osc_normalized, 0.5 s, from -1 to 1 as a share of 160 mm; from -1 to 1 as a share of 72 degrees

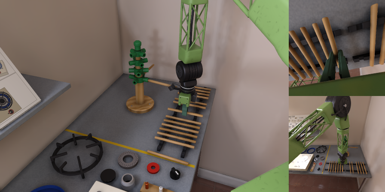R 712 -62 27, 0 0 -100, 67 -74 0, 10. Base. Camera 24 465 688, 76 -35 -54, -43 -90 -3

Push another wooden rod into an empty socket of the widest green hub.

[-0.036, 0.451, 0.451, 0.001, -0.003, -0.296, 1.00, 0.000, 0.000, 0.000]
